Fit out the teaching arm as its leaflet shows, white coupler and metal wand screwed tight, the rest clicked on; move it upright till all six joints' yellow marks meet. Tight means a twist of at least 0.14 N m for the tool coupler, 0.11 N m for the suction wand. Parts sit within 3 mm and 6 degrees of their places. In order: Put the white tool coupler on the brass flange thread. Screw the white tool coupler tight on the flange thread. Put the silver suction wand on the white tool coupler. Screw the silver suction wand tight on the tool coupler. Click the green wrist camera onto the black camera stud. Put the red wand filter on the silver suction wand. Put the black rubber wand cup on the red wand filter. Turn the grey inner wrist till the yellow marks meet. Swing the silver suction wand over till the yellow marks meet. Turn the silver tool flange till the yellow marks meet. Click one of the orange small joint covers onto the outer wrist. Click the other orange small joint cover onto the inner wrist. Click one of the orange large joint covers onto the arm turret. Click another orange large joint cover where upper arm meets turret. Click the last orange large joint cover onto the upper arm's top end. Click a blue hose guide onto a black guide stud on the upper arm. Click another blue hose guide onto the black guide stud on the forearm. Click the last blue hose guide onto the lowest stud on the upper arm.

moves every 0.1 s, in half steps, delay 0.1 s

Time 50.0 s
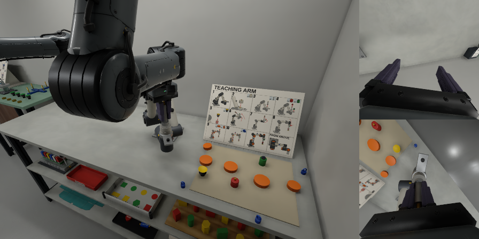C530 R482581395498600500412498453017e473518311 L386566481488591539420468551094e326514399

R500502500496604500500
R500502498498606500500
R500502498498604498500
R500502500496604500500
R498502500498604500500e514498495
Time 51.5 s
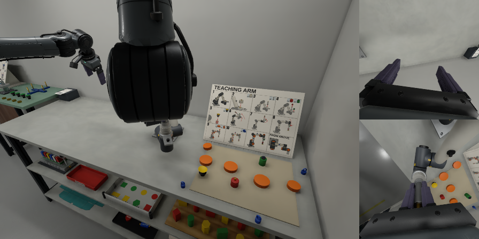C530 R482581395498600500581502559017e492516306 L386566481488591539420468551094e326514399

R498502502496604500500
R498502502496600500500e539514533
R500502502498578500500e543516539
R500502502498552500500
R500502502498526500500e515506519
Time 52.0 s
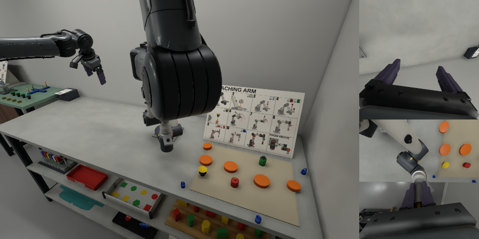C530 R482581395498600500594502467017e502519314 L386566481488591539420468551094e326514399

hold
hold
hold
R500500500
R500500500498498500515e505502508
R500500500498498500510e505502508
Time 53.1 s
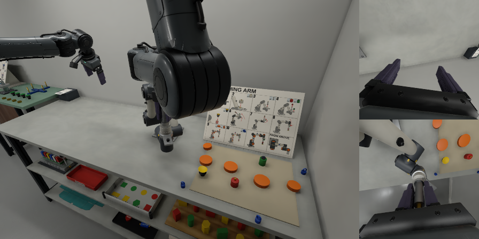C530 R482581395498600499592502461027e504519315 L386566481488591539420468551094e326514399

R500500500500474500500e502502504
R500500500502448500500e500502502
R500500500502422500500
R500500498502404502500
R500500500502398502500
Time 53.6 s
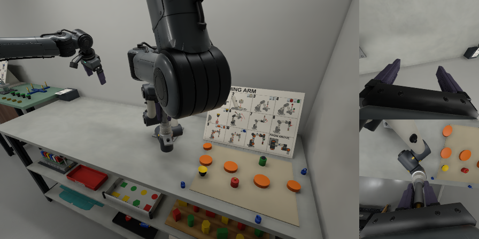C530 R482581395498600499600502507027e501519313 L386566481488591539420468551094e326514399

R498500500502396500500
R502500502504396500500
R502500500504396502500
R498500498502396502500
R500500500502396500500
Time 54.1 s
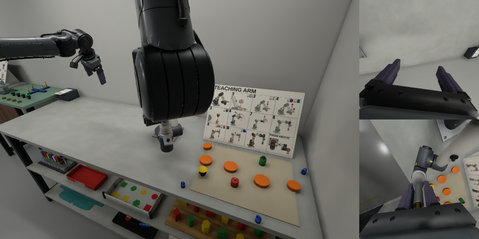C530 R482581395497600500557502582027e496518309 L386566481488591539420468551094e326514399

R500500500502398500500
R498500500502398502500
R500500500504396502500
R500500500504396500500
R500500500502396500500
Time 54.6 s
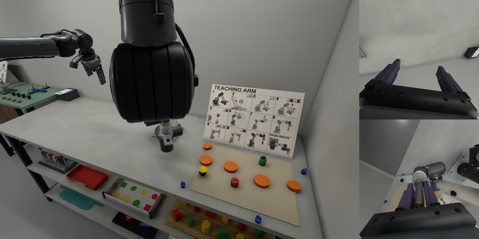C530 R482581395497600500453499588027e490516306 L386566481488591539420468551094e326514399

R502500500502398500500
R500500500502398502500
R500500500502396502500
R498500500502396500500
R500500500502398500500
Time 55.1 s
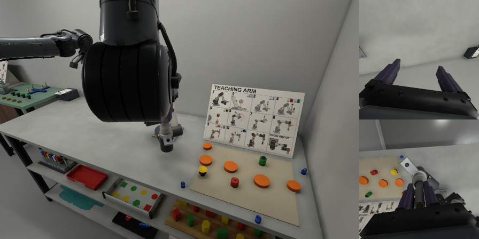C530 R482581395497600499400497509027e484516305 L386566481488591539420468551094e326514399

R502500502502396500500
R500500500502396502500
R500500500502398502500
R500500500502402500500e471506512
R502500500502422500500
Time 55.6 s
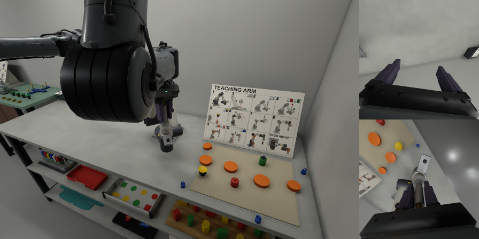C530 R482581395497600499430498428027e478516307 L386566481488591539420468551094e326513399

R500500500502450500500
R498500500500476500500
hold
hold
R500500500500500500473
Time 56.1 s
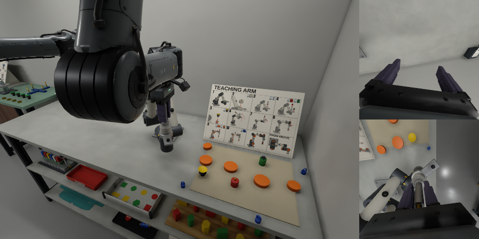C530 R482581395498600499467499406027e475517309 L386566481488591539420468551094e326514399

hold
hold
hold
hold
hold
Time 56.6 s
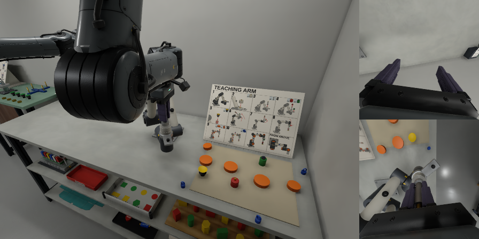C530 R482581395498600500467499406017e475517309 L386566481488591539420468551094e326514399

hold
R500502498
R500504498500506500500
R500504498498528500500
R500504500498552500500
R500504498498578500500
R500504498498596500500
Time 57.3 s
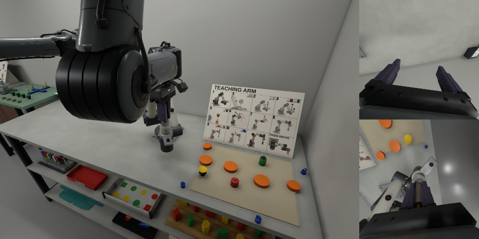C530 R482581395498600500448498414017e476517308 L386566481488591539420468551094e326514399

R500504498496604500500
R500504500496606500500
R500504498498606498500
R500504498498604500500
R500504498496604500500
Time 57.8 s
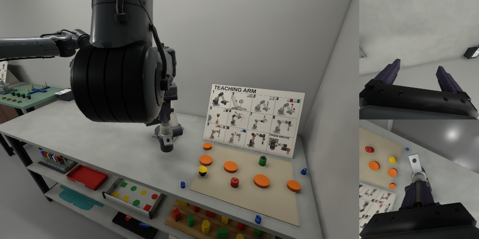C530 R482581395498600500400498502017e484516305 L386566481488591539420468551094e326514399

R500504498496604498500
R500504498498606500500
R500504498496606500500
R500504500496606498500
R500504498498606500500
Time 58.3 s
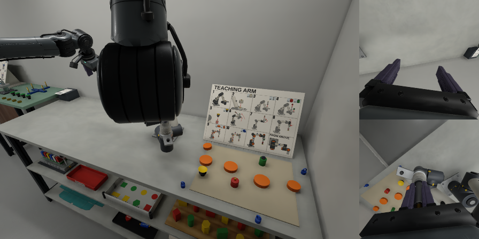C530 R482582395498600500448499585017e491516306 L386566481488591539420468551094e326514399

R500504498496606500500
R500504498496606498500
R500504498496606500500
R500504498496604500500
R500504498496604498500
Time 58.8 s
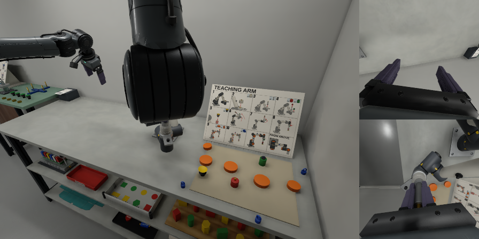C530 R482582395497600500543501590017e496518309 L386566481488591539420468551094e326514399

R500504498496606498500
R500504498496606500500
R500504498496606500500
R500502498496606498500e522506522
R500502498496602500500
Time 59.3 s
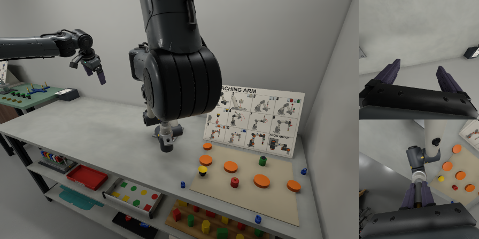C530 R482582395497600500599503513017e502519314 L386566481488591539420468551094e326514399

R500502498496578500500
R500502498496550500500
R500502498498526500500
hold
R500502498498502500500
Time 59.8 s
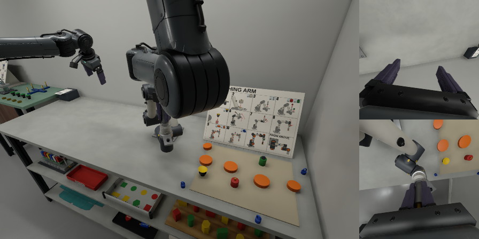C530 R482582395498600500592502461017e503520317 L386566481488591539420468551094e326513399

hold
hold
hold
R500500500498500500514
R502500500498500500510
hold
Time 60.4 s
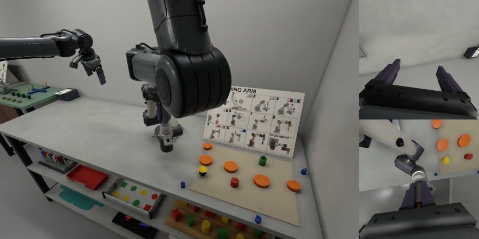C530 R482582395498600500592502461018e504520317 L386566481488591539420468551094e326513399

hold
R500500500
hold
R500500500500494500500
R500500500500472500500
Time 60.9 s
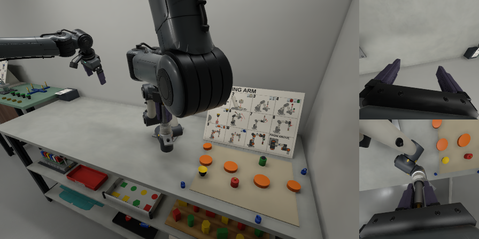C530 R483582395498600499593502462027e505520318 L386566481488591539420468551094e326513399

R500500500502448500500
R500500500502422500500
R498500500502404502500
R500500502502398502500
R500500500504396502500
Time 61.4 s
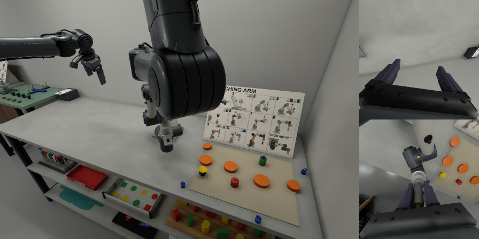C530 R482582395497600499593503536027e500519313 L386566481488591539420468551094e326513399

R502500500504396500500
R500500498502398500500
R502500500502398500500
R498500500502396502500
R498500500502396502500
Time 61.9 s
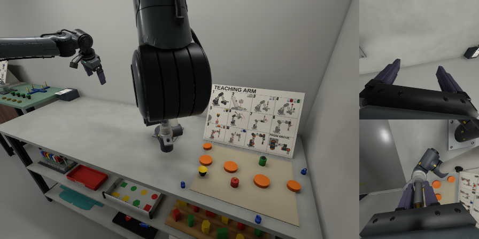C530 R483582395498600499521501598027e495517309 L386566481488591539420468551094e326513399

R500500500504396502500
R500500500504398502500
R498500500502398500500
R500500502502396500500
R502500500502396500500
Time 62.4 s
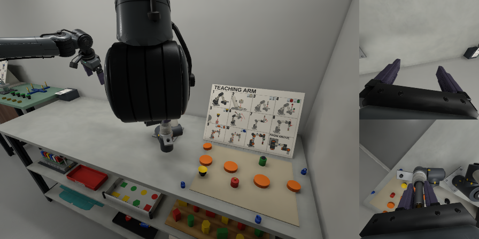C530 R483582395498600499429499571027e489516306 L386566481488591539420468551094e326513399

R498500498502396502500
R502498500502396502500
R500500502502398502500
R500500500502398500500
R500500500504396500500
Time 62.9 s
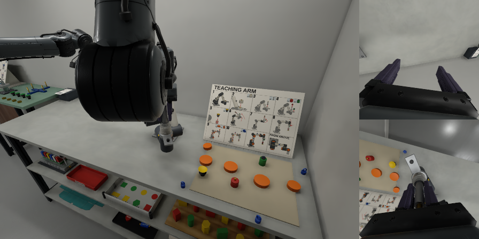C530 R482582395498600499402498480027e483516306 L386566481488591539420468551094e326513399

R500500500504396502500
R500500500502398502500
R500500500502402500500
R500500500502422500500
R500500500500448500500
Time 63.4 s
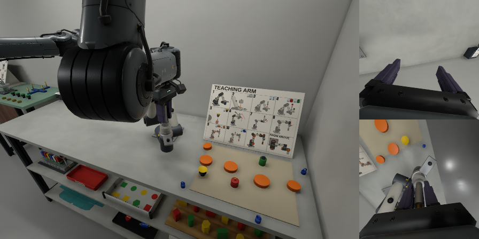C530 R482582395497600500451499413027e477516308 L386566481488591539420468551094e326513399

R500500500500476500500
R500500502500494500500
R500500500
R500500500500500500473
hold
hold
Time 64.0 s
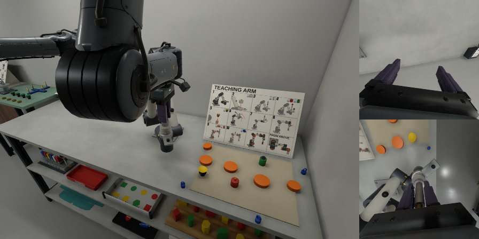C530 R482582395497600499467499406027e476517309 L386566481488591539420468551094e326513399

hold
hold
hold
hold
R500502500
R500504500500504500500
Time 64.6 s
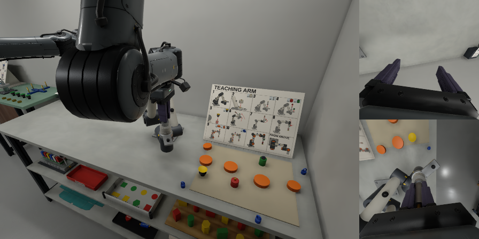C530 R482582395498600500467499406017e476517309 L386566481488591539420468551094e326513399

R500504500498528500500
R500504500498554500500
R500504500498578500500
R500504500498596500500
R500504500498602500500
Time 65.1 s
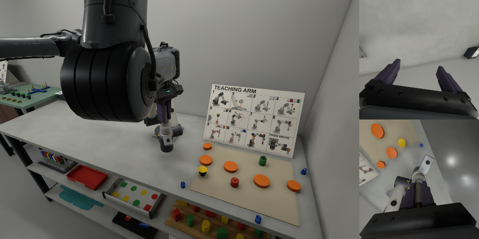C530 R482582395497600500421498438017e480516306 L386566481488591539420468551094e326513399

R500504500496606498500
R500504502496606498500
R500504502498606500500
R500504502498604500500
R500504502496604498500
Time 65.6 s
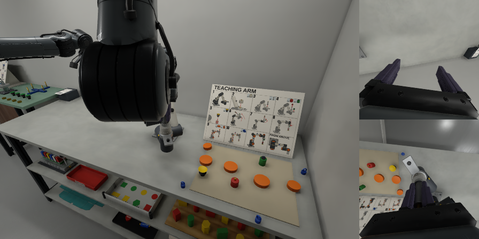C530 R482582395497600500405498532017e486516305 L386566481488591539420468551094e326513399

R502504502498606498500
R502504500498606500500
R502504500496606500500
R502504500496606498500
R502504500496606498500
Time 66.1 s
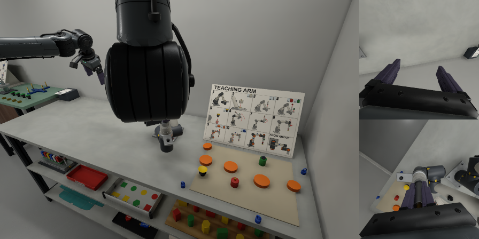C530 R482582395497600500466499594017e490516306 L386566481488591539420468551094e326513399

R502504500496606498500
R502504500496604498500
R502504500496606498500
R502504500496606498500
R502504500496606498500e521506514
